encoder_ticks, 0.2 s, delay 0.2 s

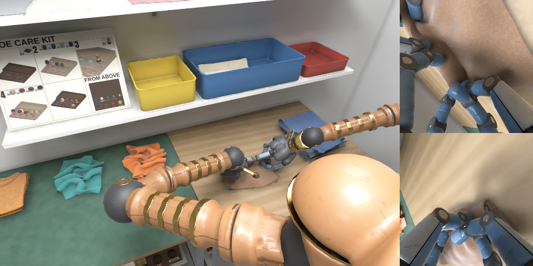R joints 49 79 -118 116 33 -44 -93, 687 -92 44, 51 35 -79, -84 0 -54, 2, tips 0 0 172, -20 0 142, -7 22 179, -67 0 179. L joints 48 74 -114 116 32 -54 83, 688 76 44, 52 -29 -80, -84 0 -55, 2, tips 0 -1 171, 67 0 179, 6 -23 179, 21 0 142. Torso joints 345. Base. Camera -34 492 920, 73 -26 -64, -34 -94 1
2607,2952,706,3367,2424,1543,986,2,0,0,172,-20,0,142,-7,22,179,-67,0,179,2597,2884,756,3368,2418,1436,2991,2,0,-1,171,67,0,179,6,-23,179,21,0,142,345,0,0,2048

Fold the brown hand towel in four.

2570,3006,702,3331,2570,1579,950,0,0,8,166,-20,0,142,0,6,171,-70,0,179,2568,2921,772,3331,2555,1448,2949,1,0,-9,165,70,0,179,0,-7,171,20,0,142,345,0,0,2048
